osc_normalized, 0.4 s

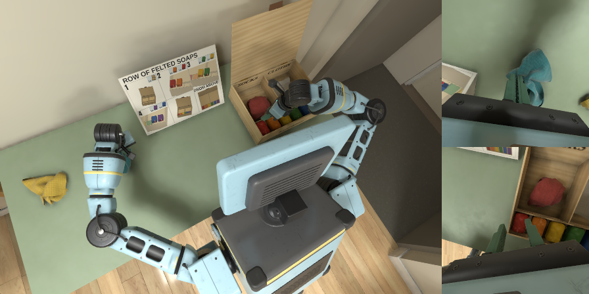R 456 -233 1029, 19 17 -97, 43 -90 -7, 40. L 614 352 908, 1 1 -100, -11 99 1, 2. Base. Camera 225 214 1868, 22 -23 -95, -48 -87 10

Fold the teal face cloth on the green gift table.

[0.000, 0.000, 0.000, 0.000, 0.000, 0.000, 0.27, -0.028, 0.015, 0.328, -0.057, -0.101, 0.002, 0.94, 0.000, 0.000, 0.000]
